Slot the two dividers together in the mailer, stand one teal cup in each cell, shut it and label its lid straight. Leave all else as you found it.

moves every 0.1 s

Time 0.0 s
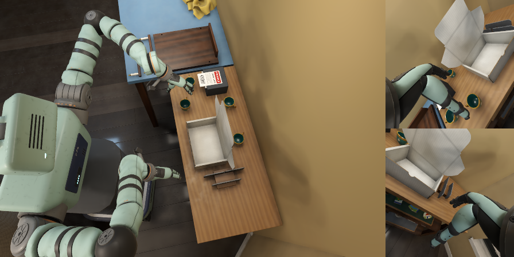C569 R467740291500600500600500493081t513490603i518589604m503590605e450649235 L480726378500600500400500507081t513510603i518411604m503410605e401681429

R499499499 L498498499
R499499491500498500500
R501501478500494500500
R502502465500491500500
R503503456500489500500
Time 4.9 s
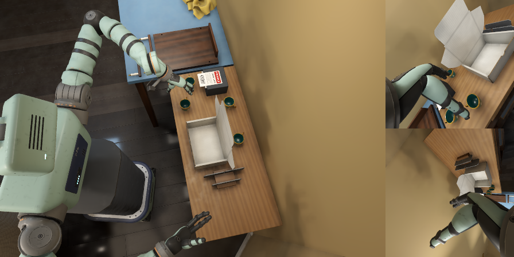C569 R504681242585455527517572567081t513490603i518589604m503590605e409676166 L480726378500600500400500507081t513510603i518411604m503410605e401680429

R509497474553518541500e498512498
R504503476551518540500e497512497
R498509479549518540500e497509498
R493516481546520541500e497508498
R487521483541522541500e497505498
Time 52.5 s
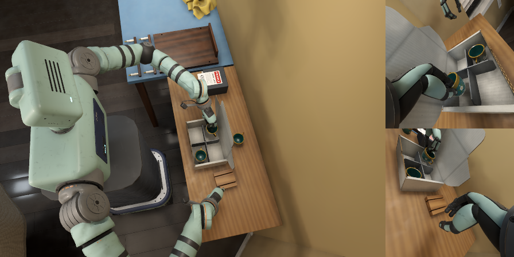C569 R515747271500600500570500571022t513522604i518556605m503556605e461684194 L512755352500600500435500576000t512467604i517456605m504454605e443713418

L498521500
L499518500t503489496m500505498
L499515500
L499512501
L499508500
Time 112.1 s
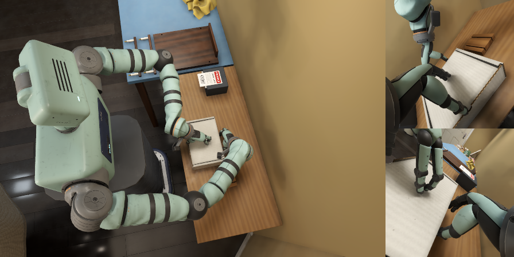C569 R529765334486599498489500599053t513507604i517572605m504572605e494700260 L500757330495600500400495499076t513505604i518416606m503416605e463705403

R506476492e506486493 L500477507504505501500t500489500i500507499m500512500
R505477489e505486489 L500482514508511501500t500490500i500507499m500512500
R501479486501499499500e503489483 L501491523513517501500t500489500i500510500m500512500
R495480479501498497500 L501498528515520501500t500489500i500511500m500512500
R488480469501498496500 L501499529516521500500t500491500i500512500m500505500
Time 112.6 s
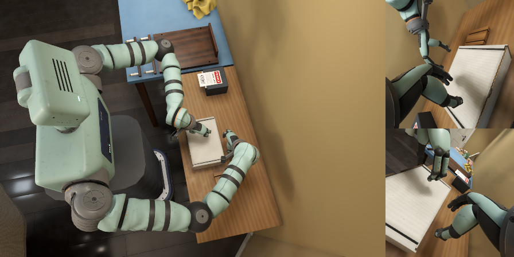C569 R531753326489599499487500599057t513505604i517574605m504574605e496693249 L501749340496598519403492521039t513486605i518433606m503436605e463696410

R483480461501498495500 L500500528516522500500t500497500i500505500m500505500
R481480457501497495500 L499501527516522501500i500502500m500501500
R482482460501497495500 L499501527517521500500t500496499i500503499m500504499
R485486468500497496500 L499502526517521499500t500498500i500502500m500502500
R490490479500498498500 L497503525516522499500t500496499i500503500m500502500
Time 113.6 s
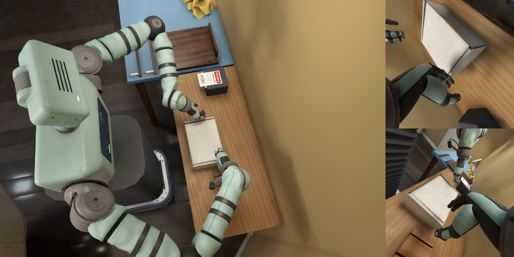C569 R522742303499600500482500598057t513505604i517574605m504574605e489685221 L501752371537568563446461575025t513480604i518442605m503442605e455684426

L495504524517520498500
L495504524518520498500
L494505524518520498500
R499499500 L494505524518519498500
L495505524518519497500e492492507
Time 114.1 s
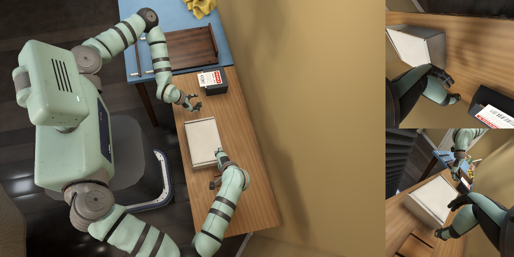C569 R522742303499600500482500598057t513505604i517574605m504574605e489686221 L500754383562547563471440574025t513480604i518442605m503442605e449681433

L495505524519519497500
L494505524519519498500
L494505523519519498500
L494505523520518497500
L493506522520518497500
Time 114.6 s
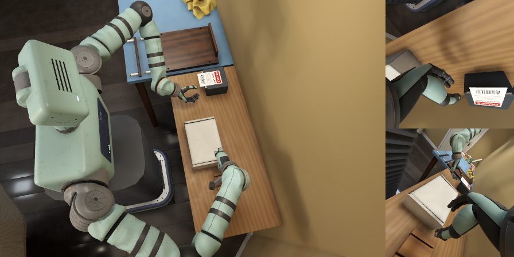C569 R522742303499600500482500598057t513505604i517574605m504574605e489686221 L498757397587520545493415551025t513480604i518442605m503442605e443677437

L493506521520518498500
L494506522521517498500e497496502
L494506522520517497500e495498503
L494505521520517497500e487503507
L494505519519515498500e483505509
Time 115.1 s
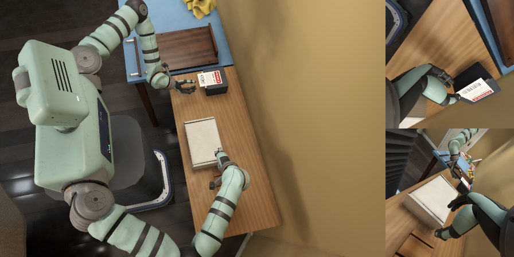C569 R522742303499600500482500598057t513505604i517574605m504574605e489686221 L496761408599502517500401516025t513480604i518442605m503442605e438676440

L496503516515512498500e487504506
L497501510510508499500
L498500504504504500500
hold
hold
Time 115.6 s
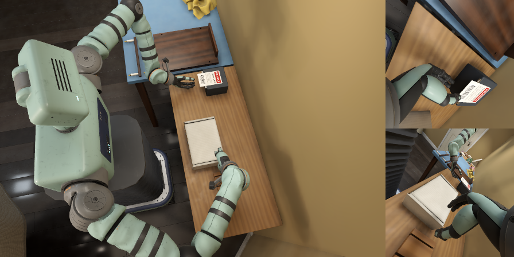C569 R522742303499600500482500598057t513505604i517574605m504574605e489686221 L495762413600499503499400500025t513480604i518442605m503442605e434677442

hold
hold
hold
L499498499
L499498498
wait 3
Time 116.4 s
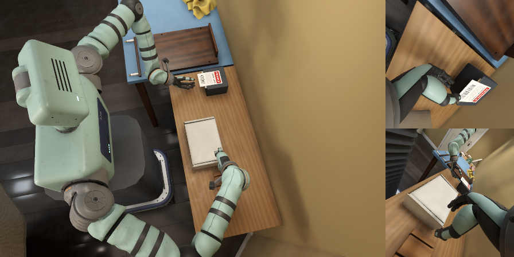C569 R522742303499600500482500598057t513505604i517574605m504574605e489686221 L495762412600499504499400501025t513480604i518442605m503442605e434677442

L508498502
L517497504501500501500
L520497504
L519498503
L511498502
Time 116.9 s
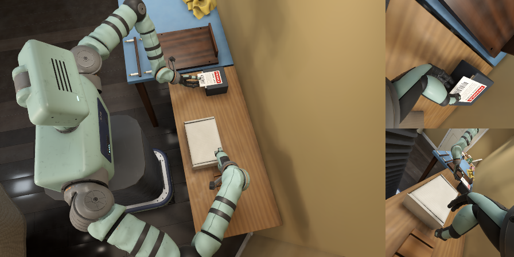C569 R522742303499600500482500598057t513505604i517574605m504574605e489686221 L502762414600500504500400500025t513480604i518442605m503442605e438676440

hold
hold
hold
Rt500505500i500497500m500497500 Lt500498500i500502500m500503500
Rt500507500i500495500m500495500 Lt500496500i500504500m500505500
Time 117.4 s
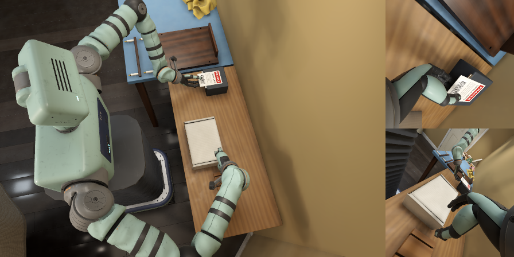C569 R521742303499600500482500598056t513506604i517573605m504574605e489686221 L504762414600500504500400500025t513479604i518442605m503442605e438676440

Ri500495500 Lm500505500
Rt500505500i500495500m500495500 Lt500496500i500504500m500505500
Rt500500501i500499500m500498500 Lt500497500i500504500m500505500
Rt500504500i500497500 Lt500497500i500504500m500505500
Rt500501500m500498500 Lt500497500i500504500m500505500
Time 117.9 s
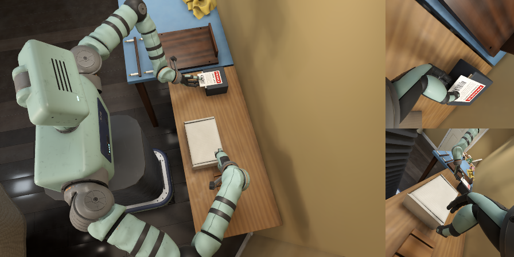C569 R522742303499600500482500598044t513512605i517568605m504568605e489686221 L504762414600500504500400500012t513474604i518448605m503450605e438676440

Rt500503500i500497500m500499500 Lt500497500i500504500m500505500
Rt501509499i500493500m500496500 Lt500496500i500505500m500505500
Rt500499500i501500500m500499500 Li500505500m500505500
Ri500501500m500499500 Lt500496500i500505500
Ri500503500 Lt500496500i500505500
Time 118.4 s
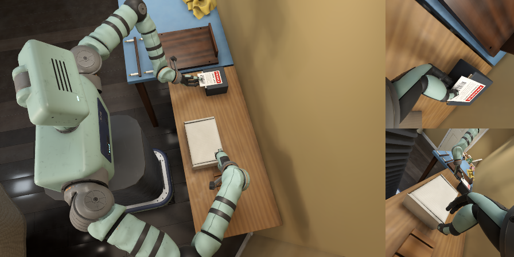C569 R522742303499600500482500598038t513515604i518564605m504566605e489686221 L504762414600500504500400500001t513470604i518455605m503457606e438676440

Rt500498500
L500492499t500497499i500502499m500502499
L502486500t500492497i499505497m501505498
L503483500t501486494i499509495m501506497
L503482500t502484493
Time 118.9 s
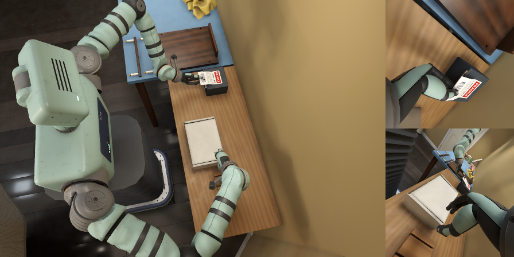C569 R522742303499600500482500598040t513513604i518565605m504566605e489686221 L505757414600500504500400500000t513468604i517460605m504459605e437672441

L502481499t502483493i499508496m500506497
L502479499t502483494e492489504
L503477498
L503476496
L501481488500499501500
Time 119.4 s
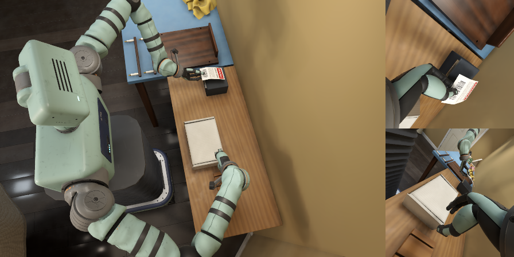C569 R522742303499600500482500598040t513513604i518565605m504566605e489686221 L506747414600500504500400500000t513467604i515458605m503460605e434665442

L498488478500499502500t502485494i501511495
R499499499 L496493466499500503500
L495497455499500504500
L494499449499500504500
L493499446499500505500e536510476
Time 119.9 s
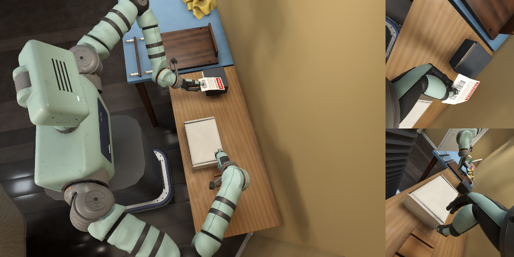C569 R522742303499600500482500598040t513513604i518565605m504566605e489686221 L504744394600507505506400501000t513466604i517458605m503460605e444666437

L492500445499500505500e538510472
L492499445499500505500
L493499446499500505500
L493499446499500505500
L492500446498500505500
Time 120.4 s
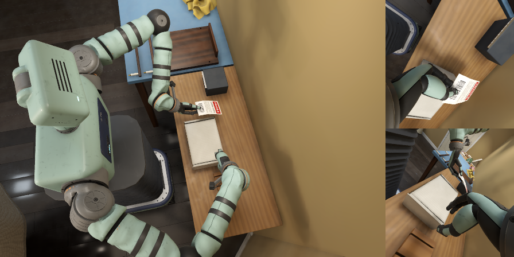C569 R522742303499600500482500598040t513513604i518565605m504566605e489686221 L500744363598517505517401503000t513466604i517458605m503460605e463673418

L493500446498500505500
L493499447499500505500e524508453
L493499449499501505500
L493499458499501504500
L495499470499500503500
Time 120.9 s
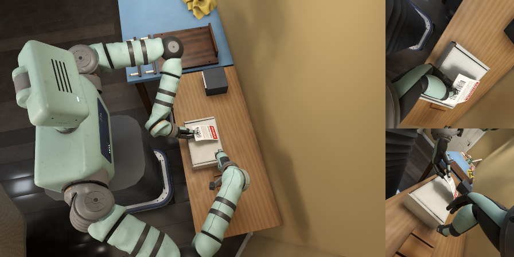C569 R522742303499600500482500598040t513513604i518565605m504566605e489685221 L496745335597526504525403504000t513466604i517458605m503460605e475678394

L497499485
hold
Lt500485494m501505498
hold
hold
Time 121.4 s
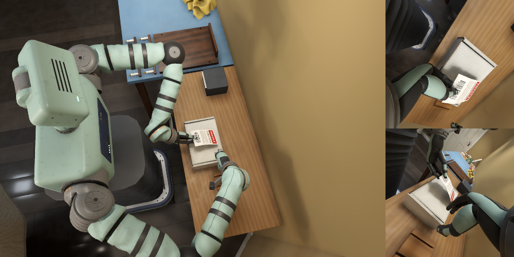C569 R522742303499600500482500598040t513513604i518565605m504566605e489686221 L496745331596527504527404505000t513466604i517458605m504459606e476679390

hold
hold
L499499501
hold
hold
L500502502504503501500
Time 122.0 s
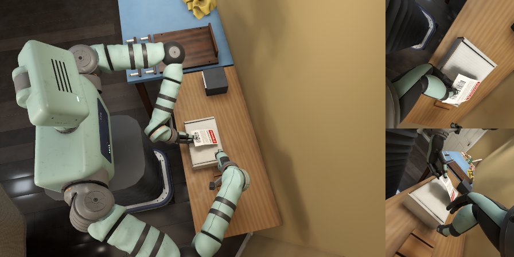C569 R522742303499600500482500598040t513513604i518565605m504566605e489686221 L496745332596527504527404505000t513466604i517458605m504459606e476679391

R498499503 L501505503508505502500m500506496
R495501515499500499500 L502506502507505505500
R493503529497499499500 L501507501504504509500
R490505541496499499500 L501507502501503513500
R488507548496500498500e515501541 L500506502498501515500
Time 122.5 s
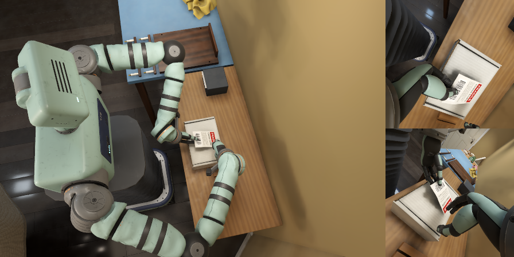C569 R519745317501600496481504598040t513513604i518565605m504566605e493687230 L497751332590543499542410493000t513466604i517458605m503460605e476677391

R488506548496500498500 L500504501497500513500
R488506544496500499500 L499502501497500510500
R490510533497500499500 L499500500498500506500
R494513521
R497517510500500499500
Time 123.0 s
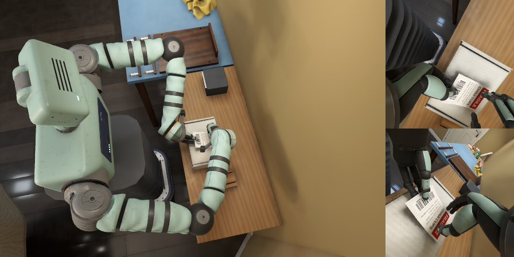C569 R515751335502599490481510598040t513513604i518565605m504566605e497689250 L497752332584554498554416496000t513466604i517458605m503460605e475676394

R498519502
R498515500 Lt500486494m501505498
R499508500
R499503500
hold
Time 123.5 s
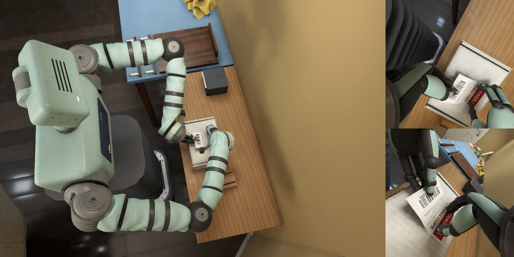C569 R515758336502599490481510598040t513513604i518565605m504565605e496693252 L497752332584554498554416496000t513466604i517458605m503459606e475676394

hold
L499499500t500493498i500505498m500503499
Lt500499500i500500501m500501500
Ri500501500 Lt500501500i500499500m500499500
Lt500502500i500498500m500498500
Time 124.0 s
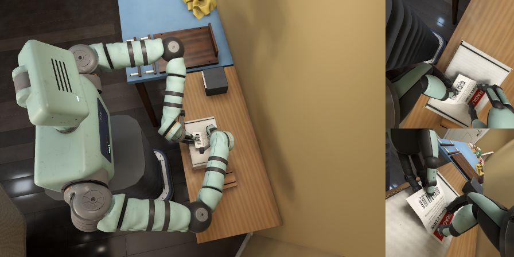C569 R515758336502600490481510598040t513513604i518565605m504565605e496693252 L497752332584554498554416496000t513469604i517458605m503458606e475676394

Rm499501501 Li500496500m500497499
Lt500502500i500495500m500497500
Lt500508500i500486499m500489500
Lt500510500i501484499m500489500
Lt500506500i501483498
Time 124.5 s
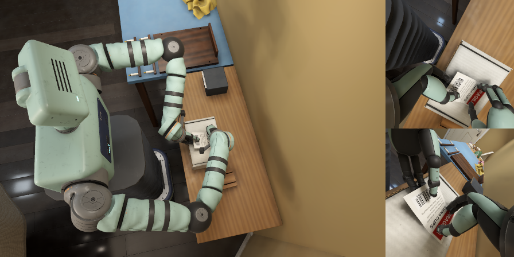C569 R515758336502600490481510598040t513513604i518566605m503565605e496693252 L497752332584554498554416496017t512477604i517446605m503447606e475676394

Rm500501500 Lt500501500i502489497m500497500
Lt500498500i501495498
Li500504501
Rm501501501 Li500506502m501500499
Li500506502
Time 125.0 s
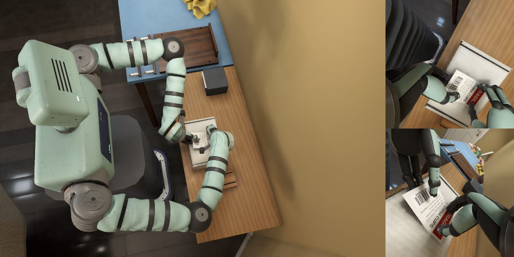C569 R515758336502600490481510598040t513513604i518566605m503565605e496693252 L497752332584554498554416496019t512476604i518443605m504446605e475676394

hold
hold
Rm500502500 L496498500
L491496499i500501500m499500500
L486494499
